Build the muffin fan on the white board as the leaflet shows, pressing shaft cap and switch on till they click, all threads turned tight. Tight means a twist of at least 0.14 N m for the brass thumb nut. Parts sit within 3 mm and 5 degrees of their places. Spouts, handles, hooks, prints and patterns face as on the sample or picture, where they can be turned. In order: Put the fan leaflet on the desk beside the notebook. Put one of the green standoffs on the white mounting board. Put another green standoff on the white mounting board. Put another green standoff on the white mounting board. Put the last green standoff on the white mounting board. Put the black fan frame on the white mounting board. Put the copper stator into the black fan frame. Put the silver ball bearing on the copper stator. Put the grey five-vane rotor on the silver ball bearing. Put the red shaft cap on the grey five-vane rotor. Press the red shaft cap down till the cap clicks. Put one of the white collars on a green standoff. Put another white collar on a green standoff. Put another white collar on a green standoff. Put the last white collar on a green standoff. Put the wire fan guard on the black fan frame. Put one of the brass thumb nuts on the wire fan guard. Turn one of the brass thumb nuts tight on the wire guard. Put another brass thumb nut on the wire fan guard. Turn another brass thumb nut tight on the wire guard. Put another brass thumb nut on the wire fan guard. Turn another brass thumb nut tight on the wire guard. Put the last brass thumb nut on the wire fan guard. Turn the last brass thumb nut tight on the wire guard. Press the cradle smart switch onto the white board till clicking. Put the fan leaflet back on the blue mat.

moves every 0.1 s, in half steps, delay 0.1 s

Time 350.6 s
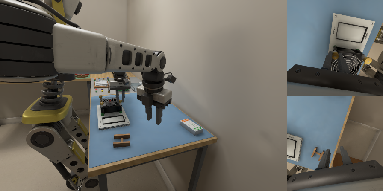C521 R515563358510599512578500437031e465500296 L471577428500600500402500480019e458508498

L498500501500614500500
L500500500500614500500e502484499
L500500500501614502500
L500500500500612500500
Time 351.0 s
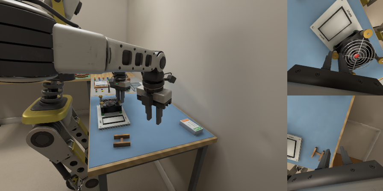C521 R515564358509599512578500437031e465500296 L471577428500600500419500559019e458505497

L500500500500612500500
L500500500500614500500
L500500500500614500500
L500500500500614500500
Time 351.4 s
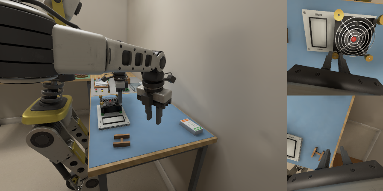C521 R515563358510599512578500437031e465500296 L471578428500600500489500599019e458504497

L500500500500614500500
L500500500500614500500e502486495
L500500500500614500500
L500500500500606500500
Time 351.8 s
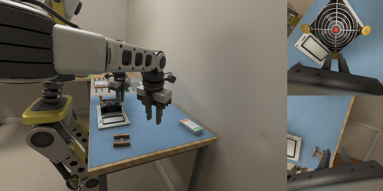C521 R515563358510599512578500437031e465500296 L471578428500600500567500575019e458502496

L500500500500566500500
L500500500500526500500
hold
hold
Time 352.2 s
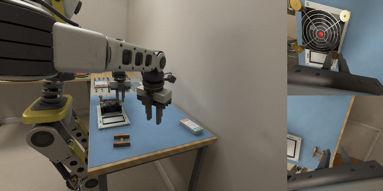C521 R515563358510599512578500437031e465499296 L471578428500600500594500533019e458501496

L500500500500498500510
L500500500500498500509
hold
hold
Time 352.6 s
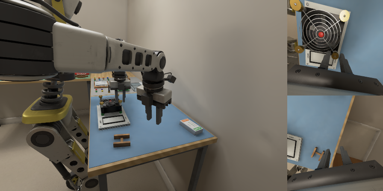C521 R515563358510599512578500437031e465499296 L471578428500600500594500533028e458501496

L500500500500494500500
L500500500500458500500
L500500500500418500500
L500500500500398500500
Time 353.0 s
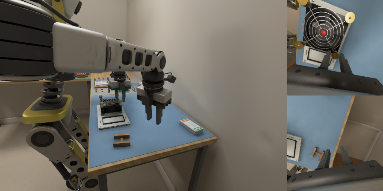C521 R515563358510599512578500437031e465499296 L471578428500600500586500552028e458501496

L500500500500394500500
L500500500500394500500
L500500500500394500500
L500500500500396500500e502502499
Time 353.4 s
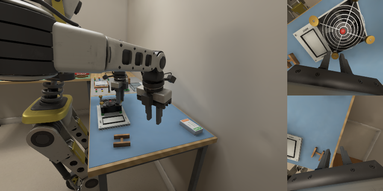C521 R515563358510599512578500437031e465499296 L471578428500600500515500599028e458504497

L500500500500396500500
L500500500500394500500
L500500500500394500500
L500500500500394500500
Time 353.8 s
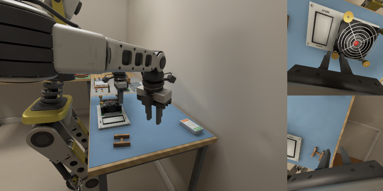C521 R515563358509599512578500437031e465500296 L471578428500600500450500587028e458504497

L500500500500394500500
L500500500500394500500
L500500500500394500500
L500500500500396500500
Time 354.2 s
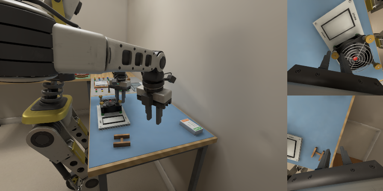C521 R515563358510599512578500437031e465500296 L471578428500600500404500527028e458506497

L500500500502396499500e500506500
L500500500502394499500
L500500500500394500500
L500500500500394500500
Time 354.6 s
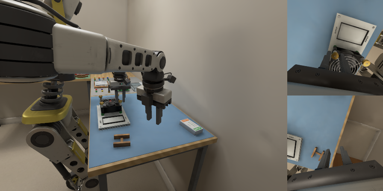C521 R515563358510599512578500437031e465500296 L471578428500600500412500452028e458508497

L500500500500394500500
L500500500500394500500e498508501
L500500500500402500500
L500500500502438499500
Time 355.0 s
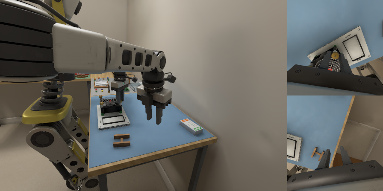C521 R515563358510599512578500437031e465500296 L471577428500600500471500404028e457511498

hold
L500500500500496500500
L500500500500500500472
hold
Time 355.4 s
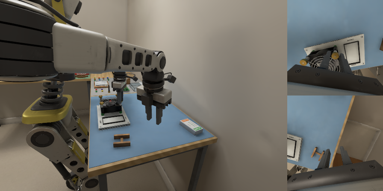C521 R515563358510599512578500437031e465500296 L471578428500600500489500401028e457511498

hold
hold
L500500500500508500500
L500500500500542500500
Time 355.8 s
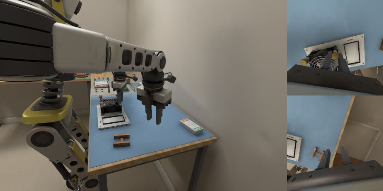C521 R515563358510599512578500437031e465500296 L471578428500600500488500401020e457511498

L500500500500578500500
L500500500500598500500
L500500500500602500500
L500500500498602501500
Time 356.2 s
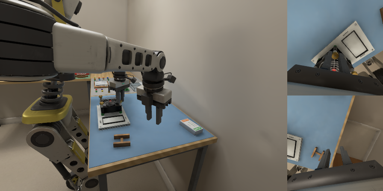C521 R515563358510599512578500437031e465500296 L471578428500600501437500423020e457510498

L500500500498602501500
L500500500500602500500
L500500500500600500500
L500500500501600502500
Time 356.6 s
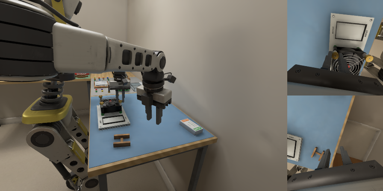C521 R515563358510599512578500437031e465500296 L471578428500600500401500486020e458508498

L500500500501602502500e503484497
L500500500501602502500
L500500500501602502500
L498500501501602502500
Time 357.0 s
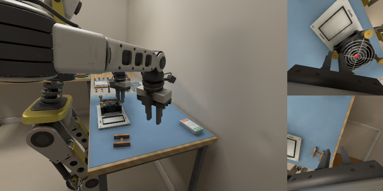C521 R515563358509599512578500437031e465500296 L471578428500600500418500557020e458505497

L498500501501602502500
L498500501501602502500
L498500501501602502500
L498500501501602502500
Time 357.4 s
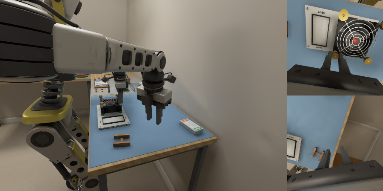C521 R515563358510599512578500437031e465500296 L471578428500600500478500598020e458504497

L498500501501598502500
L500500500500574500500
L502500499500542500500
L500500500500520500500
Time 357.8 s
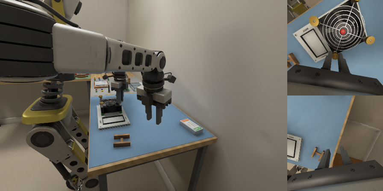C521 R515563358510599512578500437031e465500296 L471578428500600500539500592019e458503497

hold
hold
R510498509497494499540 L500500500500502500512
R523498519497486497540 L500498500
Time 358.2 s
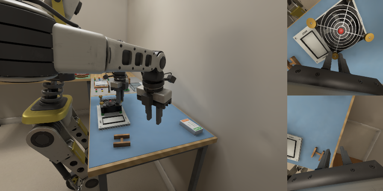C521 R516563359510599511578499438047e466499296 L471578428500600500541500591021e458503497

R539504532494476496529 L500486504
R550510540491468495500 L499472513500498500500
R557514546491464493500 L493464542500490500500
R558516548489462494500 L487464570500482500500e459468566
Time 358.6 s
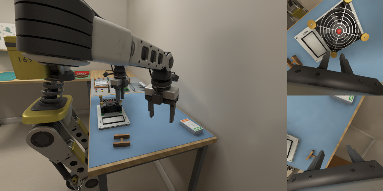C521 R524565365511599508588494453071e475496303 L471574430500600500540500591031e458501498

R558518548490462496500 L484468588500478500500e445470578
R558518548491464495500 L481474598500476500500e431476581
R557520546491464495500 L480480601500476500500
R557520546490462496500 L482482600500476500500
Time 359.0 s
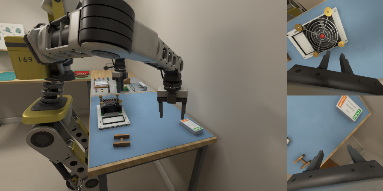C521 R537569375512599504597489480076e487493316 L467567450500600500525500597031e446495514

R557520546490462496500 L481484602501474502500
R559522545490464496500 L481488602501474502500
R559524545488464496500 L481488602502476499500
R557524546488464496500 L481490602502476499500e401500544
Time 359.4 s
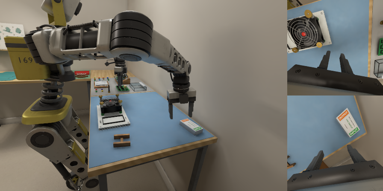C521 R551574386514599499598486512076e498497336 L463564474500600500504500600031e422495532

R557526546488462496500 L481492602501476502500e406500533
R559526545490462497500 L482492602501474502500
R556528542490466497500 L482494602502474499500
R550528538490470497500 L481496602502474499500
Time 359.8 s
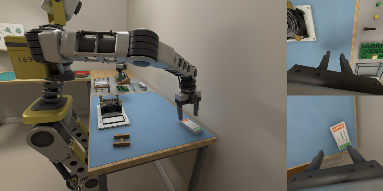C521 R563580396516599495591487539076e503503354 L460562496500600500485500599031e402496538

R537524528491478499500 L481496602500476500500
R522520517496486500500 L483498597500476500500
R512514508497492499500 L485504581503480501500
R504508500499498498500 L488506561503486501500
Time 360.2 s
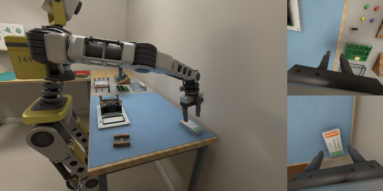C521 R569584400517598493586489550076e503508364 L456562515500600500470500595031e390499539

R502504499 L493508537500492500500
L497508519500494500500
hold
L501502502
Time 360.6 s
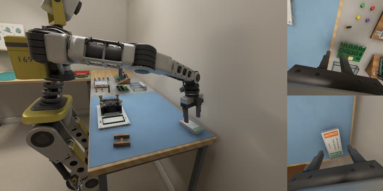C521 R569585400517598493586488550076e502509365 L455563522500600500464500593031e385500539

hold
hold
R500512500
R500524500
R498536501
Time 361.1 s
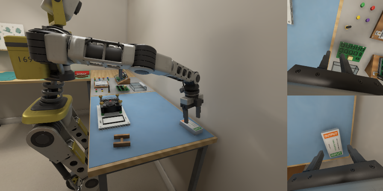C521 R569586400517598493586488550076e502510366 L455563522500600500464500593031e386500539

R500540500
R500536500
R500524500
hold
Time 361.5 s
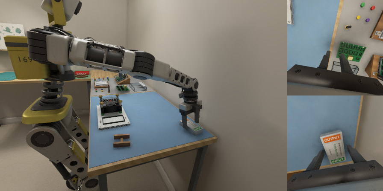C521 R569594400517598493586489550076e501516369 L455563522500600500464500593031e386500539

R500504500
hold
R500500500500500500460
R500500500500500500460
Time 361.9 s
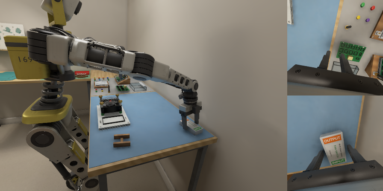C521 R569595400517598493586488550074e501516369 L455563522500600500464500593031e386500539

R500500500500500500460
R500500500500500500490
R500500500500500500490
R500500500500500500490
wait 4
R492486501500504500500
R479472502500508500500
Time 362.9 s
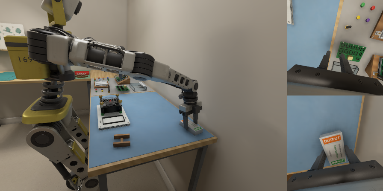C521 R569595400517598493586489549058e501516369 L455563522500600500464500593031e386500539

R458466502503520501500
R434470503503530503500
R421476501504536505500e504448451
R419480502503540503500e500458457
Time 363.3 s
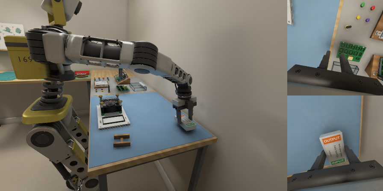C521 R558588401515598492593488535058e503508360 L455563522500600500464500593031e386500539

R417484503503540503500e497468467 Le498498501
R418488505503540503500e497474471
R418490505501540504500e497474482
R420490504501538504500e497482482
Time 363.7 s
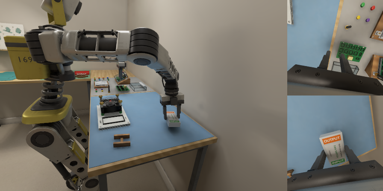C521 R539585402511599490599490502058e502499351 L455563522500600500464500593031e386500539

R418492505501538504500e497482488
R418494505501540504500e497486488
R418494505501540502500e498486494
R420494504499540503500
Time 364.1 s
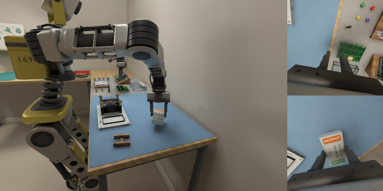C521 R521583403506599489596491474058e501495348 L455563522500600500464500593031e386500539

R420496504499540503500
R420496504499540503500
R420496504498538501500
R418498505498538501500
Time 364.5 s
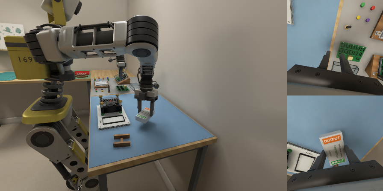C521 R504583404501599487585492448058e501494348 L455563522500600500464500593031e386500539

R419498507498540501500
R420500504499540503500
R420500504496540501500e503498523
R418500505496538501500e502498532
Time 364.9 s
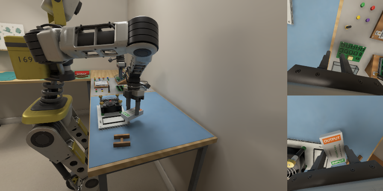C521 R489583405497599486569492428058e502494350 L455563522500600500464500593031e386500539

R418502505496538501500
R422504503496538501500
R431506504496534500500
R443508503496528500500
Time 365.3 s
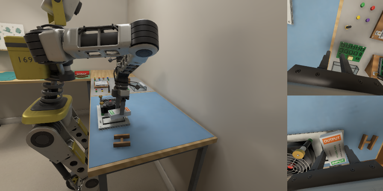C521 R472583407493599485547490412058e502495356 L455563522500600500464500593031e386500539

R465512503498518501500
R484516502
R496516500500504500500
R500510500500502500500
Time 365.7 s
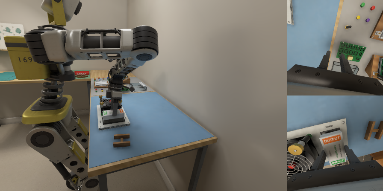C521 R465586407491598484537489408058e503498361 L455563522500600500464500593031e386500539

R500506500
R500506500
hold
hold
